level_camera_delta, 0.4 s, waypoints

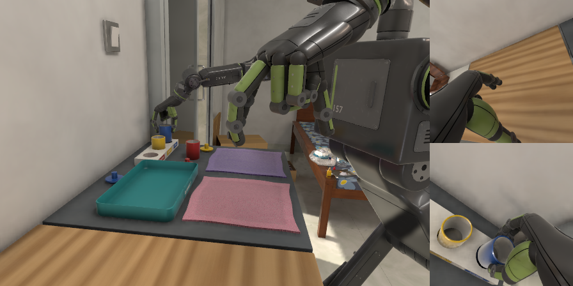R -190 270 1117, 1 100 -1, -99 1 14, 42, tips 15 17 124, 24 74 125, 6 74 125, -10 42 56, -22 41 51. L 82 77 333, 0 100 0, 96 0 29, 96, tips 15 12 123, 24 -105 124, 6 -106 125, -10 -40 66, -21 -39 60. Base. Camera 346, 1 28 96, 100 -2 0

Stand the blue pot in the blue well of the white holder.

R500526499499500500485t503524495i498488497m500488496r500502499l500500500 L500500500t500500500i500500500m500500500r500500500l500500500
